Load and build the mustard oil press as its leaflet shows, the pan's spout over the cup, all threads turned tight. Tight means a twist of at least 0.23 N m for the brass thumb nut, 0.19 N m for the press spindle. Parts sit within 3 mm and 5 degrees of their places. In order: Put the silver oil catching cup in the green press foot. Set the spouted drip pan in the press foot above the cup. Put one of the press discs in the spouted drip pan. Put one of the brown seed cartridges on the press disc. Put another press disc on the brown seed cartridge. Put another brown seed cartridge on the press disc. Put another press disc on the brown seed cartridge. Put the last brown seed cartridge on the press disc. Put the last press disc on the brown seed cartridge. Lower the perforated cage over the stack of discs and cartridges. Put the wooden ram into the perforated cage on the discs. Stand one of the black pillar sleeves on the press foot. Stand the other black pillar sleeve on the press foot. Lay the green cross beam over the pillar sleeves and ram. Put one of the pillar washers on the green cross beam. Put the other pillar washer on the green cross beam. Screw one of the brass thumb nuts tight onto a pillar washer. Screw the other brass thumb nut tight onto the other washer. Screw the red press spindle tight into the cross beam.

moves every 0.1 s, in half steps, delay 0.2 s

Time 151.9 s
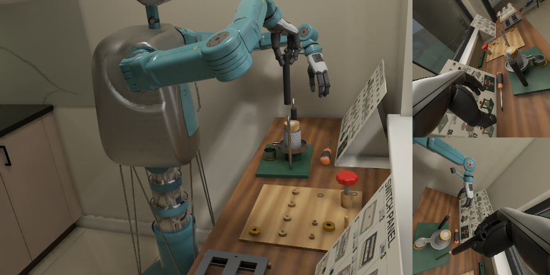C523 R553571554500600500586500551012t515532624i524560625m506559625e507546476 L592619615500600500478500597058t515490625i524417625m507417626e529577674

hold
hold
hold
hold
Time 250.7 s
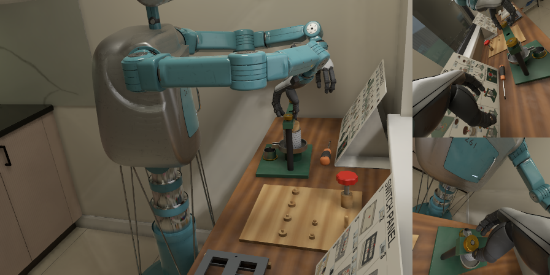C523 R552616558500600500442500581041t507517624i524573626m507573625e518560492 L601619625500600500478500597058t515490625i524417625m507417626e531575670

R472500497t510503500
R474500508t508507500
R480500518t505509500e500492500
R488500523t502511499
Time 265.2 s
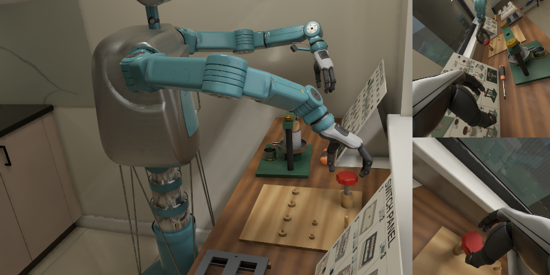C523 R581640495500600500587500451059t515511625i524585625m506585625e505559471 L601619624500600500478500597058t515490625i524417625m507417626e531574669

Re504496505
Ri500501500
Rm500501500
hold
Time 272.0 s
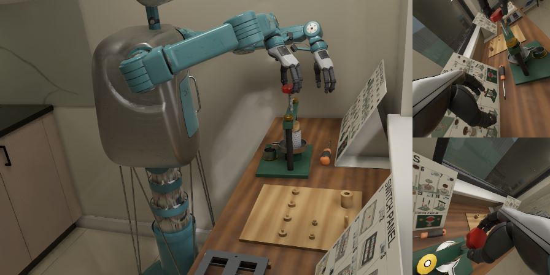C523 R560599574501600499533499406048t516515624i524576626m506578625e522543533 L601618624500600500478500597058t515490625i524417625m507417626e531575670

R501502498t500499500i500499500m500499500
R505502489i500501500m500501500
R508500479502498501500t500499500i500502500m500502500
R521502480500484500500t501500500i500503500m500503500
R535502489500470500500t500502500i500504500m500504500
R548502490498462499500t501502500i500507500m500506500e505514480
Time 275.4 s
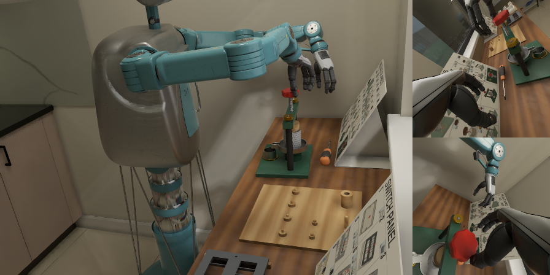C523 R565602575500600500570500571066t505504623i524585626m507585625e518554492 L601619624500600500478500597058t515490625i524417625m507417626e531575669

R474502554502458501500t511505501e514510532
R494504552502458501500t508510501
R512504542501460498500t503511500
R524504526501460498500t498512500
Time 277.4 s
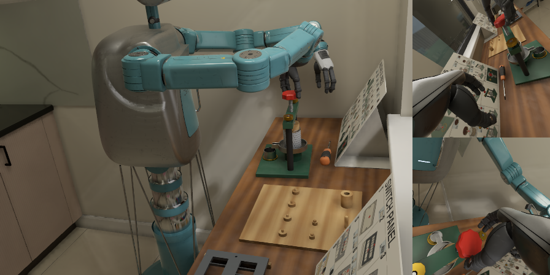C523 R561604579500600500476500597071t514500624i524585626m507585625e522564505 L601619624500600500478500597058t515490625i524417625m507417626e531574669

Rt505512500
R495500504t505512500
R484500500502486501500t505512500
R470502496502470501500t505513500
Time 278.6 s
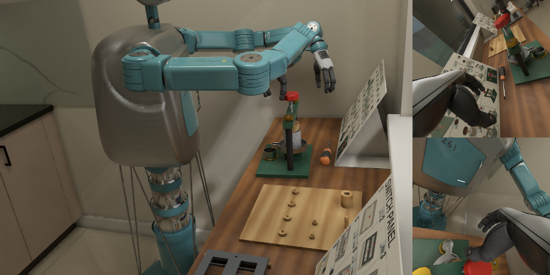C523 R547605580500600500433500574052t523518624i524585626m507585625e523566511 L600618624500600500478500597058t515490625i524417625m507417626e531574669

R532504529500492500500t491493500
R541504518t491489501
R541506502t493485501e501480540
R540506489t497483500e500480528
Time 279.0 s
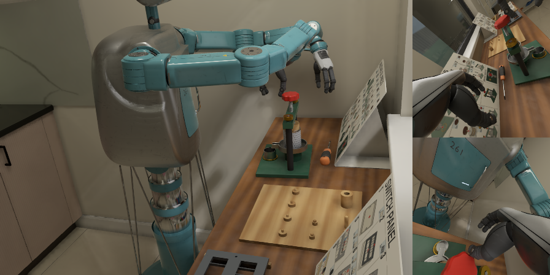C523 R550605586499600500425499566048t515522624i524585626m507585625e524564523 L600618625500600500478500597058t515490625i524417625m507417626e531574670

R534504474t500484500
R524504465t504486499
R509504459t507490500
R495504457t509494500
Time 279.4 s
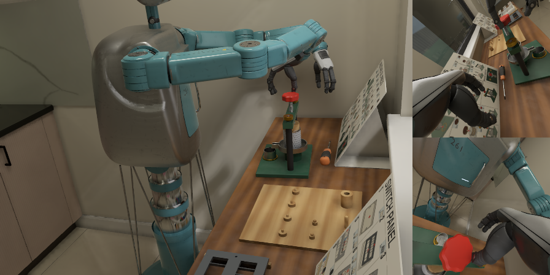C523 R556606585499600500425499566060t507510624i524585626m507585625e524561527 L601619625500600500478500597058t515490625i524417625m507417626e531574669

R482502461t510499501
R473502467t510503501
R485500470t510506501
R508500475500500500500t507509501
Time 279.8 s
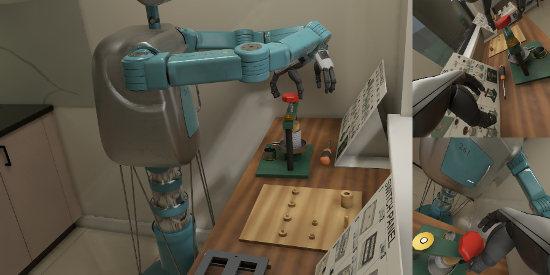C523 R556606576500600500425500566073t511498623i524585626m507585625e524563516 L601619624500600500478500597058t515490625i524417625m507417626e531574669

R524500491t502508500
R530498509t497505500
R521498512500492500500t496503500
R509498505500482500500
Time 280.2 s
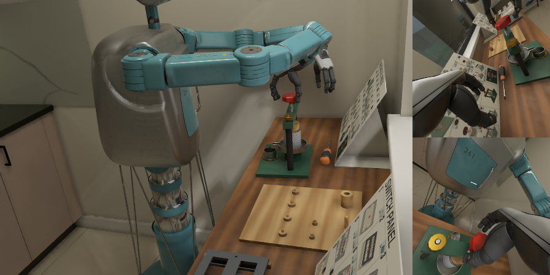C523 R557607573500600500425499566064t519506624i524585626m507585625e524563518 L601619624500600500478500597058t515490625i524417625m507417626e531574669

hold
R500500500498494499500
hold
R500500500
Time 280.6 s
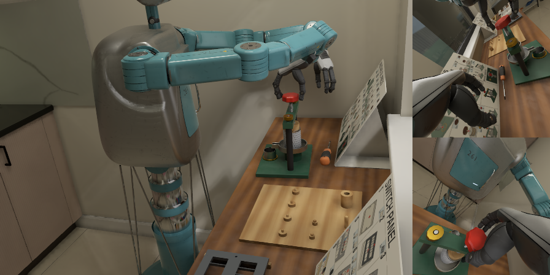C523 R559606574499600501420499560062t516508624i524585626m507585625e524562523 L601619625500600500478500597058t515490625i524417625m507417626e531574669

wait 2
Rt499505500i500495500m500495500
R500502500t499511500i500490500m500489500
Rt500505500i500498500m500498500
Rt501518498i499492499m500492498
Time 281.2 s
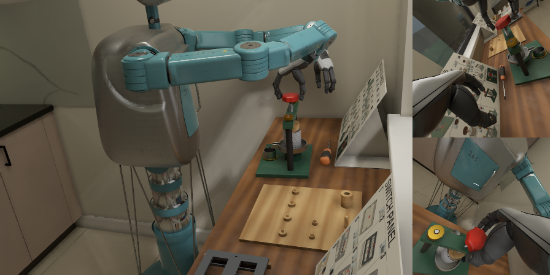C523 R559606574500600500419500559061t515509624i524584626m507584625e524562523 L601619624500600500478500597058t515490625i524417625m507417626e531574669

Rt503531493i499487498m499487496
R500500500500504500500t504539488i498481496m499481494
R499500502500528500500e499500460
R499500502500554500500t504540487i498478495m500479494
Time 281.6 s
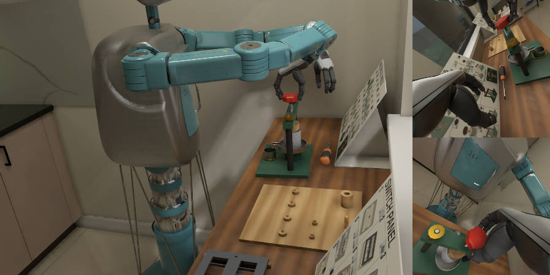C523 R559606574500600500420500559048t515516624i524579625m506579625e524562523 L601619624500600500478500597058t515490625i524417625m507417626e531574669

R499500502502570501500i498479496
R499500502502572501500t505538488i498480496m499480495
R502500501503568499500t508534491i497484497m498483496e484498422
R502500501503564499500t510528494i497488498m498486497
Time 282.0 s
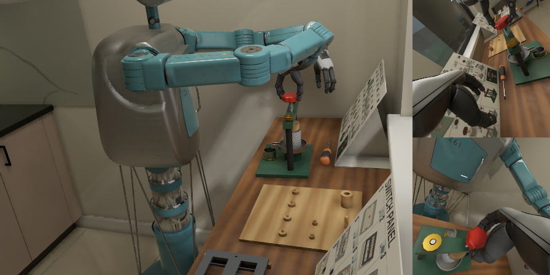C523 R559607574500600500447500585046t510516624i525577625m508578625e523563507 L600618624500600500478500597058t515490625i524417625m507417626e531574669

R503500502500562500500t511522496i498491499m499489498
R503500502500562500500t514517497i498494499m499491498
R502500501500562500500t515512499i497495500m500494499
R496500500502556501500t514510499i497495499m499495499e485474463
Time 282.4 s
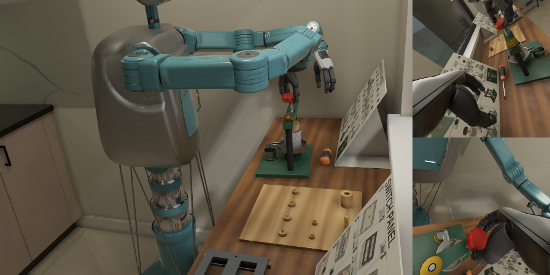C523 R560607574500600500488500599046t507517624i526577625m507577625e519561495 L601619624500600500478500597058t515490625i524417625m507417626e531574669

R495498501502536501500t514513499i497492499m499495499
R495500501t516521496i498488498m499491498
Rt516531492i498484497m500486496
Rt517533491i498483497m500486496
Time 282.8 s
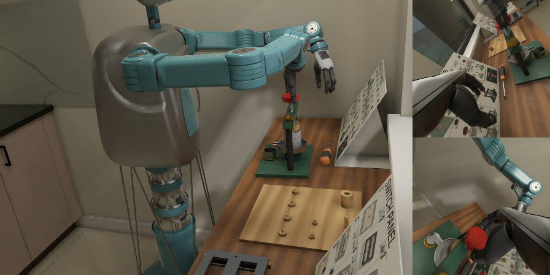C523 R560607574500600501518499598047t508516624i524578625m506577625e518558491 L601619624500600500478500597058t515490625i524417625m507417626e531575670

hold
Rt509516498i499492499m500493498
Rt500499500i499500500m499500500
Rt500499500i500501500m500501500
R495500501497502501500t501498500i500502500m500502500
Rt502499500i500502500m500502500
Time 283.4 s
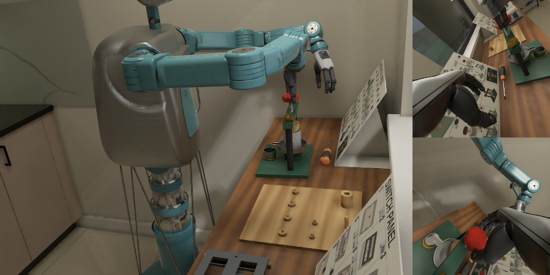C523 R560607574500600501520499598048t507515624i524579625m506577625e517558490 L601619624500600500478500597058t515490625i524417625m507417626e531575670

Rt502498500i500503500m500503500
R500490500500500500500t504493500i500507500m500508500
R500470500t507492501i500505500
R499456495500502500500t506495501m501505500
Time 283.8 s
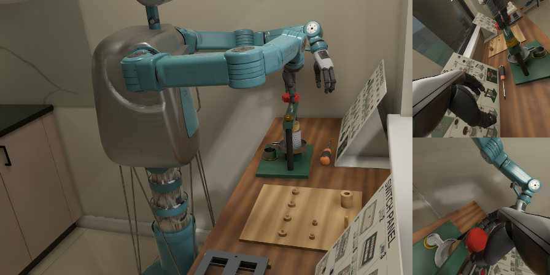C523 R559606574500600500520500598053t508512624i524581625m506580625e517558491 L601619624500600500478500597058t515490625i524417625m507417626e531575670

R497454486t503499500
R492464471500508500500t501502500
R487478452500518500500
R480492432500528500500e457482432
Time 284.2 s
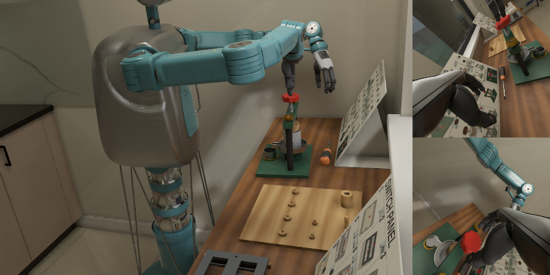C523 R559598572500600500522500598064t514507624i524585625m506586625e517554490 L601619625500600500478500597058t515490625i524417625m507417626e531575670

R475496414500534500500t501500500e445482422
R471496405500536500500e433486417
R470496402499536502500e428494421
R471496405499534502500e426496429
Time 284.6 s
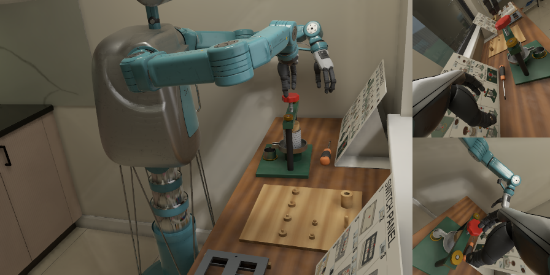C523 R554596555501600500544499590063t515508624i524585625m507586625e505550473 L601618624500600500478500597058t515490625i524417625m507417626e531574669

R473496409499532502500e427496439
R478496424499528502500
R483498443499522502500
R490498466500514500500
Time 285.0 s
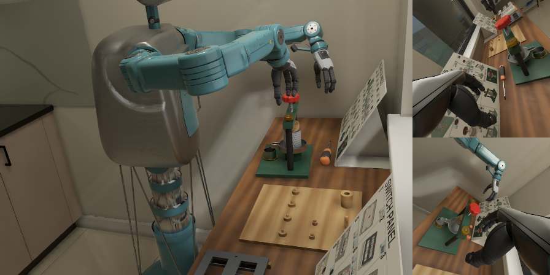C523 R548595536500600500564500577063t515508624i524585625m507586625e490550460 L600619624500600500478500597058t515490625i524417625m507417626e531575669

R495500485
hold
hold
hold
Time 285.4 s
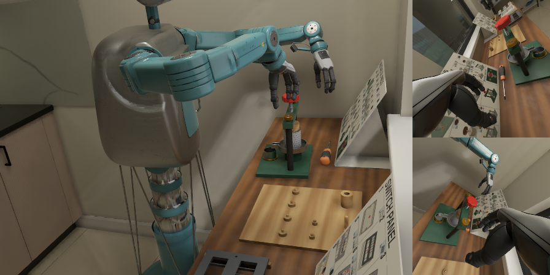C523 R546595532500600501569499573063t515508624i524585625m507586625e486550457 L601618624500600500478500597058t515490625i524417625m507417626e531574670

hold
hold
hold
hold
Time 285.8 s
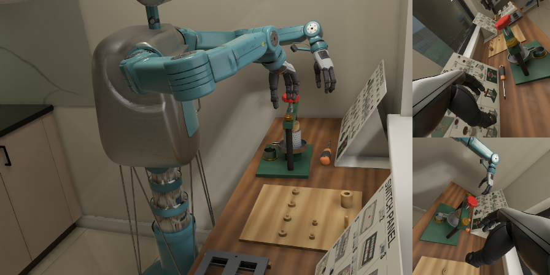C523 R547595532500600500568500573063t515508624i524585625m507586625e486550457 L601619624500600500478500597058t515490625i524417625m507417626e531574669

hold
hold
hold
hold
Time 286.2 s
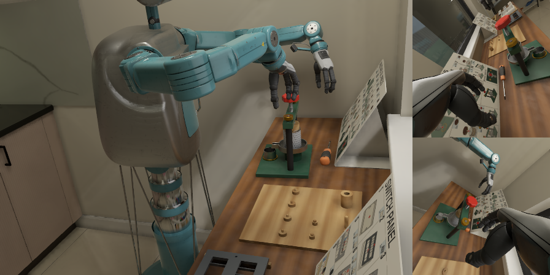C523 R547595532500600500568500573063t515508624i524585625m507586625e486550457 L601619624500600500478500597058t515490625i524417625m507417626e531574669

done
